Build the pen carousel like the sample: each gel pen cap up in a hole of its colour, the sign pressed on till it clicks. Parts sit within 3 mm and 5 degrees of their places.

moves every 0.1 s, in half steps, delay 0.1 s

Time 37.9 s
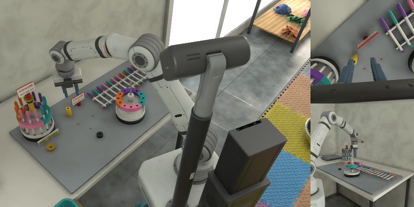C544 R423731487501600504595498530036e502641449

R488506485495494502500
R499500497497498501500
R502498501
hold
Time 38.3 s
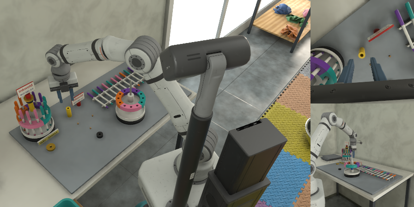C544 R421733484500600500594500535036e501641449

hold
hold
hold
R499520497
R499540496
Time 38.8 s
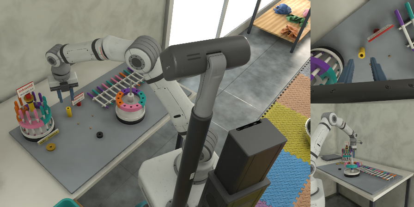C544 R420733484500600500594500534036e501641449

R499550496
R499544497
R499542497
R500540500
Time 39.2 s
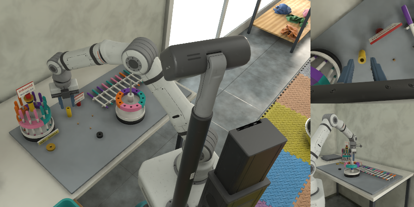C544 R420744483500600500594500534036e498644450

R500538500
R500532500
R500518500
hold
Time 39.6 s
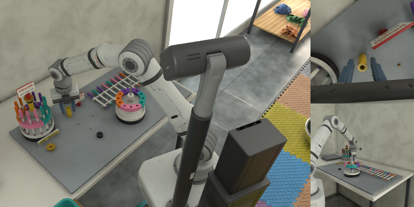C544 R420750483500600500594500534036e496646451

hold
R500500500500500500480
hold
hold
hold
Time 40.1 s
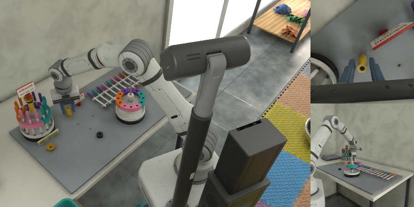C544 R420750483500600500594500534021e496646451

hold
hold
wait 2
R504472499500496500500
R513442500500494500500
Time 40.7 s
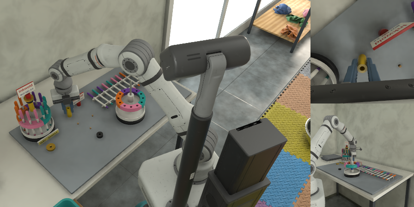C544 R421749483500600500594500535019e497646450

R533420503500488500500
R556416505500484500500
R570416506500482500500
R578418507500482500500
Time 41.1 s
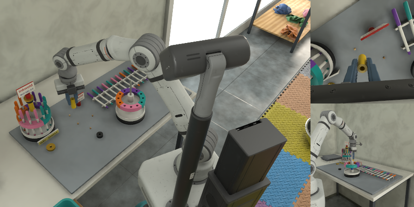C544 R430732484499600500589500545019e509636447

R580424507501482498500
R584426509501484498500
R584428509498484499500
R586430509498484499500
